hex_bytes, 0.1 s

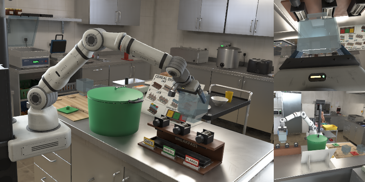R 282 336 1252, 49 71 50, -71 0 70, 104. Base. Camera 641, 1 25 97, 100 -5 0

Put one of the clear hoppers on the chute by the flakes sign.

81B6E48318037ED7FD258800800800
